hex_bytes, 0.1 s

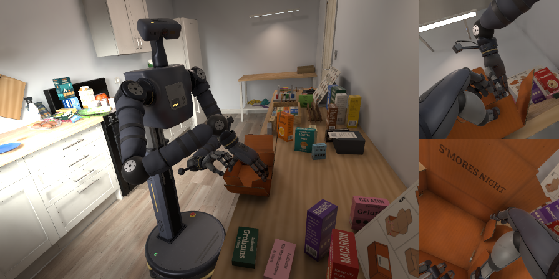R 95 451 748, -5 99 12, 94 8 -33, 96, tips 15 -18 120, 21 109 123, 4 114 121, -13 113 118, -28 110 98. L 16 465 810, 67 28 -69, -24 96 16, 32, tips 15 -23 124, 21 -70 125, 4 -70 125, -13 -71 122, -28 -73 109. Base. Camera 1401, -4 38 93, 99 10 0

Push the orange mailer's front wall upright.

8008008008008008000008008008008008008007FE7F38008008008008008008007E17CD83C7DE7B47E2AC3800800800800800800800800800800800800800800800800800800
